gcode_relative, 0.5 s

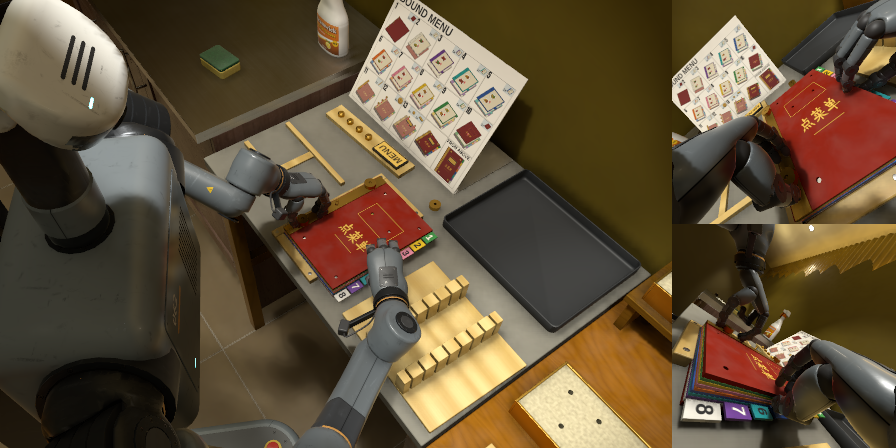R 424 261 42, 7 64 -77, 8 76 64, 12, tips 17 33 124, 25 61 125, 6 61 124, -14 61 121. L 300 391 52, -1 0 -100, -89 -45 1, 40, tips 15 -16 124, 26 -73 124, 6 -72 124, -13 -40 67. Base. Camera 261 -395 1042, 8 61 -79, 99 -13 -1

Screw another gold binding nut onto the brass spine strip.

T1 G91 G1 X0.0 Y0.0 Z0.0 A0.0 B0.0 C0.0 S9.6
T2 G91 G1 X1.3 Y11.3 Z0.2 A0.0 B0.0 C0.0 S0.0
T2 M100 (thumb) 4.2 -26.0 -7.5
T2 M100 (index) -0.8 12.3 -2.2
T2 M100 (middle) 0.0 11.5 -3.2
T2 M100 (ring) 0.0 -0.1 -4.9
M100 (base) -0.1 0.0 0.0
